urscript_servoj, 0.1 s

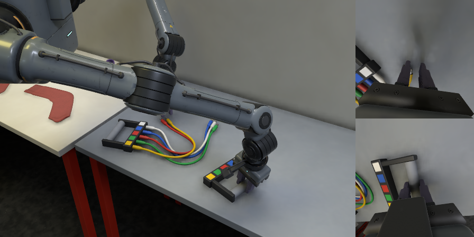R joints 76 2 -122 36 -49 32 92, 598 -77 823, -9 29 -95, 68 -68 -27, 27. L joints 80 56 -123 117 -58 -23 89, 311 306 827, -4 6 -100, 84 54 0, 25. Torso joints 487. Base. Camera 496 -876 1589, -10 83 -55, 100 9 -4
servoj([1.3226, 0.0433, -2.1350, 0.6199, -0.8634, 0.5640, 1.6013]) # right
rq_move(182) # right
servoj([1.3879, 0.9831, -2.1479, 2.0344, -1.0071, -0.4007, 1.5492]) # left
rq_move(188) # left
set_torso([0.487])
set_base([0.000, 0.000, 0.0000])

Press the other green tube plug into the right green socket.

servoj([1.3206, 0.0418, -2.1363, 0.6153, -0.8627, 0.5685, 1.6012]) # right
rq_move(255) # right
servoj([1.3544, 0.9689, -2.1509, 2.0042, -0.9741, -0.4152, 1.5286]) # left
set_base([0.000, 0.000, -0.0002])
